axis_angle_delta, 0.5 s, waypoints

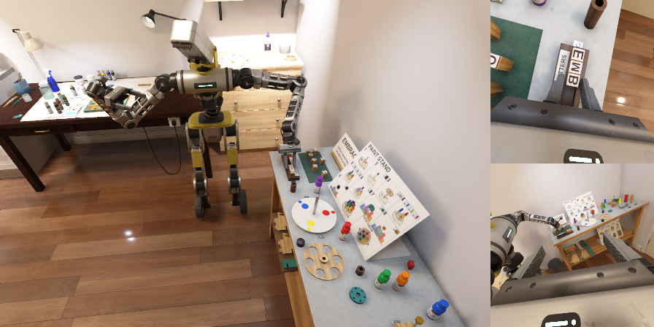R 317 -305 414, 31 93 -19, 95 -32 -3, 110. L 416 418 40, 53 1 -85, 1 -100 0, 31. Base. Camera 1468 98 983, -76 6 -65, 9 100 -2

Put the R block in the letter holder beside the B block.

right position: 0.0 0.0 0.0
left position: -0.2 0.2 2.1; rotation: -0.06 0.02 -1.00 0.4
base: 0.0 0.0 0.0
